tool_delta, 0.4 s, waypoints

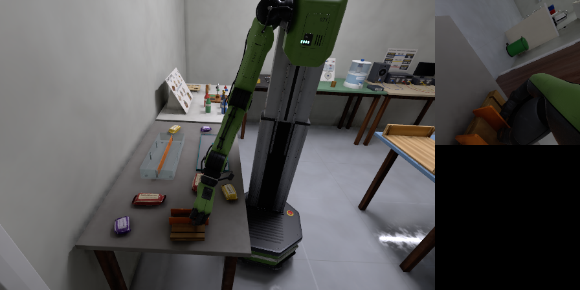R -47 639 514, -40 91 -1, 2 0 -100, 8, tips 15 35 124, 24 58 125, 6 58 125, -10 40 66. Base. Camera 1433, 2 53 85, 100 -5 0

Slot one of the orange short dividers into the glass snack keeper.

R501500500500500500492t500504500i500493500m500494500r500500500
